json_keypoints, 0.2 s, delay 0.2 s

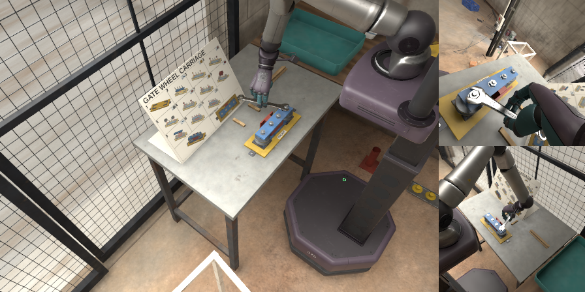R 438 107 882, -2 0 -100, -33 94 1, 13, tips 16 33 124, 24 60 126, 6 61 125, -10 44 56, -22 42 51. Base. Camera -75 898 1883, 42 -42 -81, -76 -65 -6
{"arm": {"points": [441.4, 106.9, 1001.5, 443.8, 91.3, 881.5, 433.0, 122.2, 881.7], "thumb": [15.6, 32.8, 124.1], "index": [24.0, 60.1, 125.9], "middle": [6.4, 60.8, 124.8], "ring": [-10.1, 43.6, 56.1], "little": [-22.1, 42.0, 50.8]}, "base": [0.0, 0.0, 0.000]}

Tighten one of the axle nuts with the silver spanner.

{"arm": {"points": [444.2, 97.4, 1002.0, 444.1, 86.7, 882.0, 439.8, 106.8, 882.0], "thumb": [19.0, 50.7, 117.7], "index": [21.7, 48.1, 121.8], "middle": [5.8, 53.5, 121.8], "ring": [-10.2, 43.7, 56.0], "little": [-21.8, 42.3, 50.9]}, "base": [0.0, -0.1, 0.000]}
